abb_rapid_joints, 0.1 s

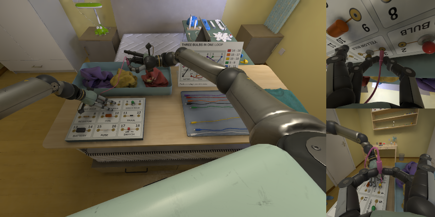R joints 67 27 -70 50 -34 60 136, 714 -30 286, 7 100 2, 100 -7 -1, 6, tips 0 -14 129, 23 91 138, 0 10 131, -23 91 138. L joints 84 34 -107 67 -40 14 -9, 711 172 71, 28 -43 -86, 75 65 -8, 4, tips 0 13 144, 23 -79 145, 0 -8 146, -23 -77 145. Torso joints 768. Base. Head -19 54. Camera 125 -23 685, 55 -19 -81, -32 -95 0
T_ROB_R: MoveAbsJ [67.4,27.2,-69.6,50.2,-34.0,60.4,135.9], vmax, fine, tool0;
T_ROB_R: g_MoveTo 6.3;
T_ROB_R: Set_thumb [0.0,-13.7,129.1];
T_ROB_R: Set_index [23.0,91.4,138.4];
T_ROB_R: Set_middle [0.0,10.2,130.5];
T_ROB_R: Set_ring [-23.0,91.4,138.4];
T_ROB_L: MoveAbsJ [83.8,34.3,-107.2,67.1,-39.7,14.0,-9.2], vmax, fine, tool0;
T_ROB_L: g_MoveTo 3.9;
T_ROB_L: Set_thumb [0.0,13.2,143.8];
T_ROB_L: Set_index [23.0,-78.6,144.9];
T_ROB_L: Set_middle [0.0,-8.5,145.9];
T_ROB_L: Set_ring [-23.0,-77.5,145.4];
Set_torso [768.1];
Set_base [0.0,0.0,0.0];
Set_head [-18.5,54.1];

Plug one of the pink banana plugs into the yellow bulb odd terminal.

T_ROB_R: MoveAbsJ [67.5,27.1,-69.6,50.0,-34.0,60.5,135.9], vmax, fine, tool0;
T_ROB_R: g_MoveTo 0.0;
T_ROB_R: Set_thumb [0.0,-11.0,128.0];
T_ROB_R: Set_index [23.0,91.3,138.7];
T_ROB_R: Set_middle [0.0,4.7,127.3];
T_ROB_R: Set_ring [-23.0,91.2,138.8];
T_ROB_L: MoveAbsJ [82.8,33.9,-107.4,66.3,-39.1,14.0,-9.6], vmax, fine, tool0;
T_ROB_L: g_MoveTo 0.0;
T_ROB_L: Set_thumb [0.0,-8.3,133.1];
T_ROB_L: Set_index [23.0,-78.7,144.8];
T_ROB_L: Set_middle [0.0,24.7,125.0];
T_ROB_L: Set_ring [-23.0,-77.4,145.5];
Set_base [0.1,0.0,0.0];
Set_head [-18.4,54.1];
